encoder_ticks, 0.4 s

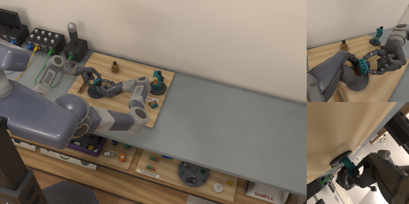R joints 37 56 -83 43 136 -89 139, 531 -90 910, 36 93 -1, -85 32 -42, 17, tips 15 25 124, 15 68 126, 6 45 64, -10 41 57, -22 42 51. L joints -41 36 51 69 24 -75 -16, 543 -59 882, -25 -64 -73, -93 36 1, 28, tips 16 -25 124, 24 -66 125, 7 -68 125, -10 -43 56, -22 -42 51. Torso joints 617. Base. Camera -529 -680 2255, 60 17 -78, 31 -95 3
2470,2691,1100,2532,3591,1030,3634,17,15,25,124,15,68,126,6,45,64,-10,41,57,-22,42,51,1577,2460,2627,2839,2322,1189,1862,28,16,-25,124,24,-66,125,7,-68,125,-10,-43,56,-22,-42,51,617,0,0,2048

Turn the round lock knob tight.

2536,2689,1081,2657,3505,1133,3578,17,15,25,124,15,69,126,6,44,70,-10,41,62,-21,38,58,1577,2459,2627,2839,2322,1190,1861,13,16,-46,118,24,-57,123,5,-58,122,-10,-43,56,-22,-42,51,616,0,0,2048
